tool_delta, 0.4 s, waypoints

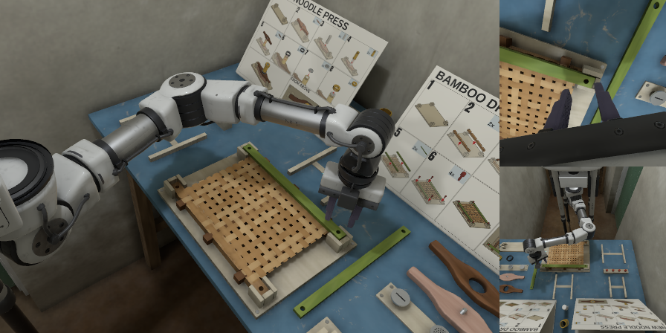R 228 645 508, 0 100 0, 93 0 -36, 36. Base. Camera 739, 5 71 70, 100 -7 0

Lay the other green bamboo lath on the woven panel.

R463557524501500555500 B500500500
